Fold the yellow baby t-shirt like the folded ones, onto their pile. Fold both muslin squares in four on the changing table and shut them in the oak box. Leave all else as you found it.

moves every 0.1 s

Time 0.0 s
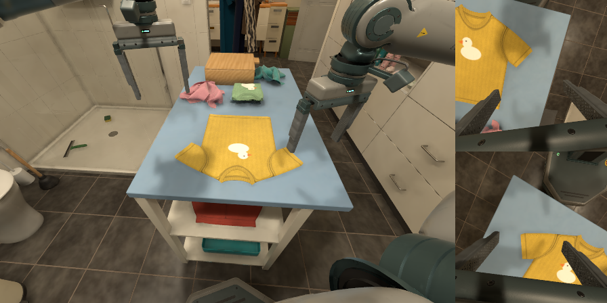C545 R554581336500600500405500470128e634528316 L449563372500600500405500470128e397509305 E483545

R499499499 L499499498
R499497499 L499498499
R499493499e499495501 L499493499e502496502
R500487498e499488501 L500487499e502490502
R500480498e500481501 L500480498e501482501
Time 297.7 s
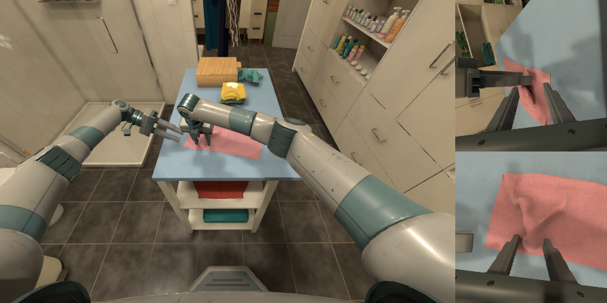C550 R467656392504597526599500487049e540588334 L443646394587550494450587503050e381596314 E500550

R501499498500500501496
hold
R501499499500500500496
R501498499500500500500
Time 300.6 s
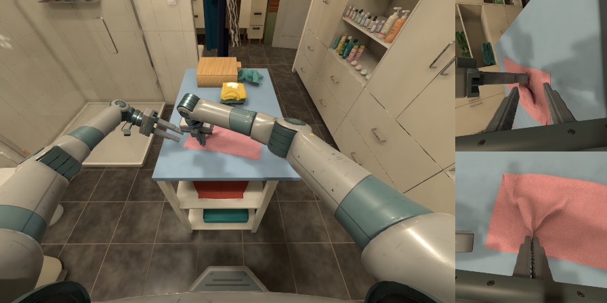C550 R467656392504597526599500487004e540588334 L443646394587550494450587503050e381596314 E500550

R501498499500500500505
hold
R501498499500500500500
R501498498
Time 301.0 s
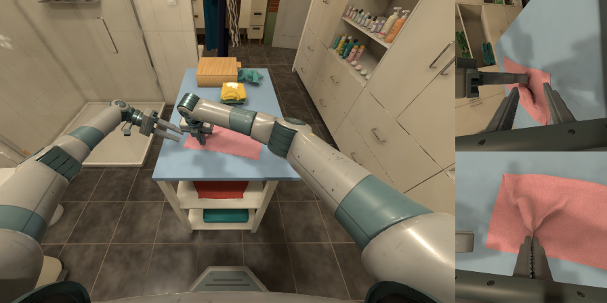C550 R467656393504597526599500487003e540587334 L443646394587550494450587503050e381596314 E500550

R501496498
R500490498
R499484498
R498479498
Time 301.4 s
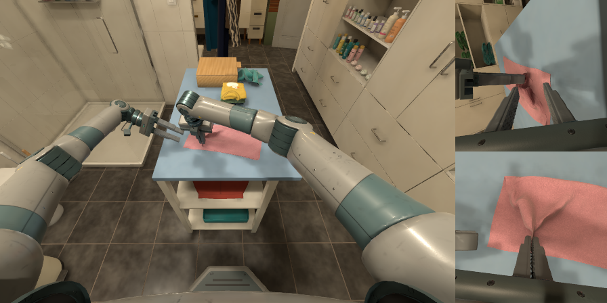C550 R466652392503597526599500487003e540586335 L443646394587550494450587503050e381596314 E500550

R498478498
R498477498
R498478498
R499484498
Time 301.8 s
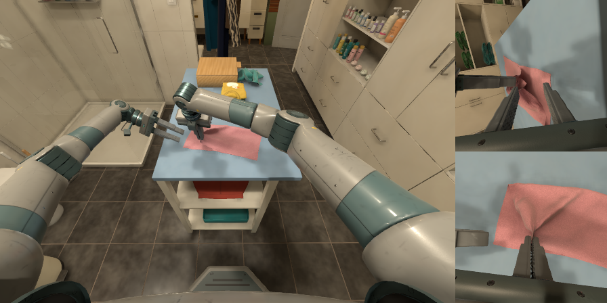C550 R465645392503597526599500487003e540583336 L443646394587550494450587503050e381596314 E500550

hold
hold
hold
hold
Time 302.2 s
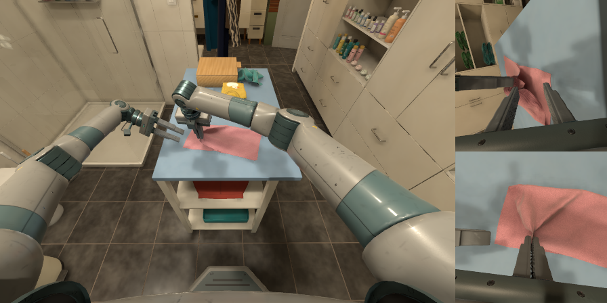C550 R465644392503597526599500487003e539582336 L443646394587550494450587503050e381596314 E500550

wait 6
R500499499500499507500e511510499 L503498498
R500500499499499514500 L504498498e503497503
R501500499499499520500 L505498498
R502500499499499522500 L505498498500500501497
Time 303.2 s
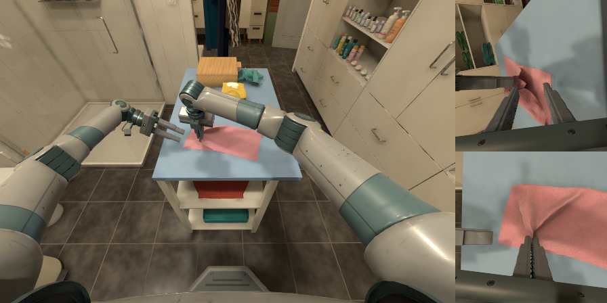C550 R465644392495597525599509487003e547586336 L443646394587550494450587503050e381595314 E500550

R501499498499498523500 L505498498500500501497
R500499499499498523500 L505498498
R500498499499498523500 L504498498
R500498499499498522500 L505499498
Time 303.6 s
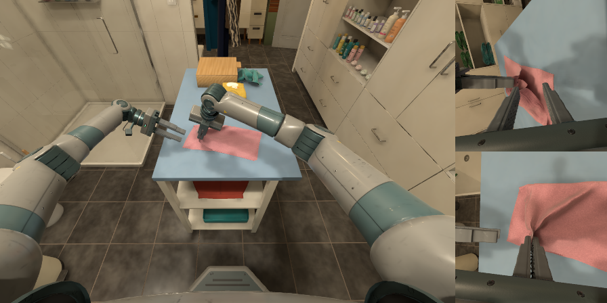C550 R465645392466591523592537489003e560594333 L445646394586550494450586503047e380595314 E500550

R501497499499498522500 L505499498
R501497499499498522500 L505498498
R502497499499499523500 L505498498
R502497498499499523500 L505498498
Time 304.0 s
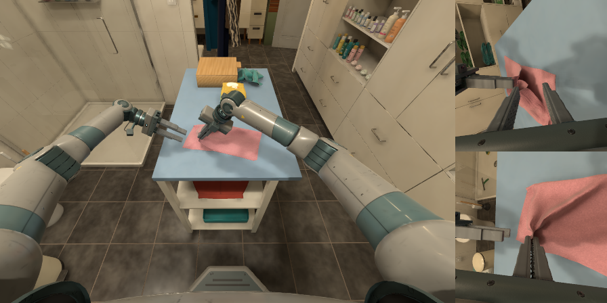C550 R465644392447582521582556490003e571603328 L446646394586550494450586503047e380595313 E500550

R502496498499499522500 L505499498
R502496499499498522500 L505498498500500500497
R502496499499498522500 L505498498
R503496499499498523500 L505498498
